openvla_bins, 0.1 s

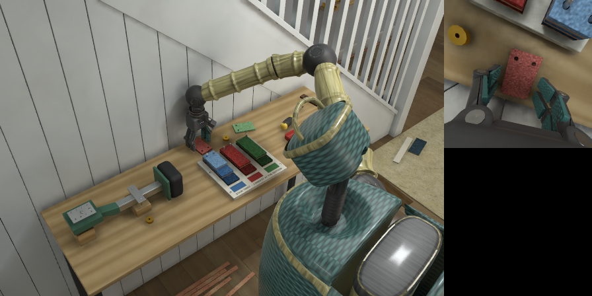R -99 -28 1898, 0 74 67, -73 46 -50, 72. Camera 1289, 1 -74 -68

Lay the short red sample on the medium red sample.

128 129 129 128 128 128 165
